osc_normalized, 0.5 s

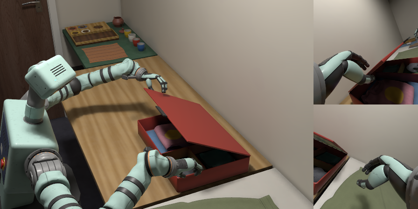R 543 -360 981, 35 31 -89, 93 -21 30, 26, tips 13 20 104, 18 58 106, 4 59 105. L 661 187 983, 12 -71 -69, -68 45 -58, 26, tips 13 -20 105, 18 -58 105, 3 -59 105. Base. Camera 60 -1314 1882, 31 80 -51, 93 -38 -2

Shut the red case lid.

[0.000, 0.000, 0.000, 0.000, 0.000, 0.000, 0.35, 0.000, 0.000, 0.000, 0.000, 0.000, 0.000, 0.000, 0.000, 0.000, -0.051, 0.007, -0.105, 0.094, -0.079, -0.014, 0.38, 0.000, 0.000, 0.000, 0.000, 0.000, 0.000, 0.000, 0.000, 0.000, 0.000, 0.000, 0.000]
